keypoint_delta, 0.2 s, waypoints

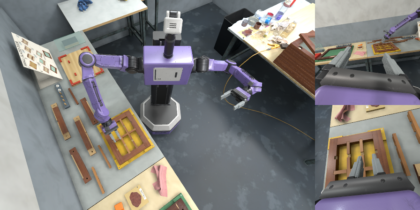R -241 1085 296, 40 71 -58, -82 0 -57, 28. L 458 834 457, -86 7 -50, -46 30 83, 94. Base. Camera 1179, 3 89 46, 100 -3 0

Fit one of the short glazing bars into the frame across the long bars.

R445499455501500501501500500 L500501500
